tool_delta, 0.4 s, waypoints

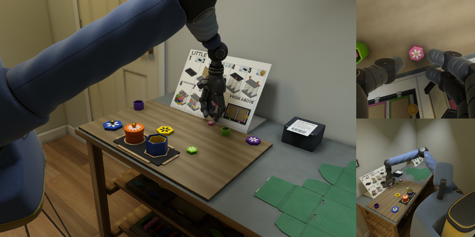R 152 485 1078, -1 100 1, -47 -1 88, 30, tips 0 -27 176, 15 25 178, -15 26 178. Base. Camera 545, 1 42 91, 100 -2 0

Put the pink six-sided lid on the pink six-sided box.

R498500526500500500500t500500500i500500500m500501500 B500500500
